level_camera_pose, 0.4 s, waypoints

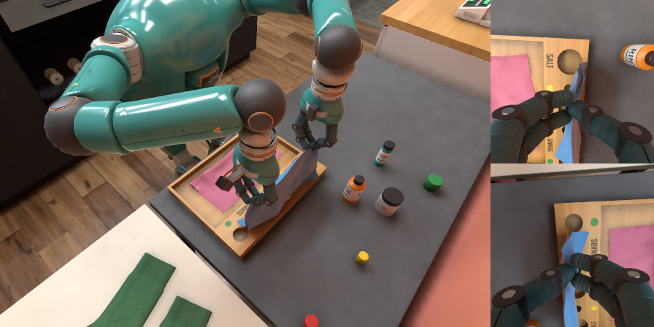R 20 501 309, -1 100 -1, -73 0 69, 0, tips 0 -6 144, 12 6 145, -12 6 145. L 154 497 448, 0 100 0, 72 0 -69, 0, tips 0 5 143, 12 -7 144, -12 -7 145. Base. Camera 654, 0 79 62, 100 -1 0
R505625327499600499427500569000t500500500i500500500m500500500 L538624362500600500572500431000t500500500i500500500m500500500 B500500500

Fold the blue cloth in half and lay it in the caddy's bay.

R497634335500600499427501569000t500509496i500494497m500493496 L531633370500600500572500431000t500492496i500505498m500507497
